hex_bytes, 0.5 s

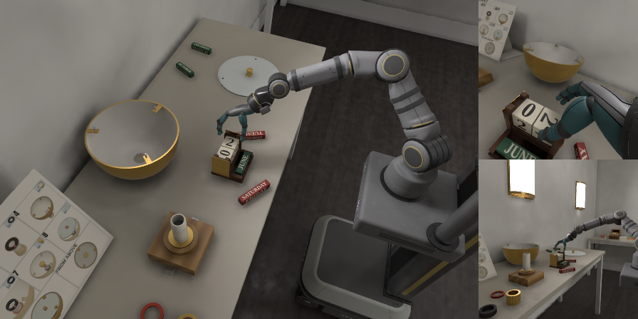R 16 862 764, -17 86 -47, -94 0 34, 62, tips 13 2 105, 17 77 106, 3 77 105. Base. Camera 1759, 4 79 61, 100 -5 0

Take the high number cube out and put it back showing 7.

70C8039B37E77FE7F468C80085E800800797801800783800800800800
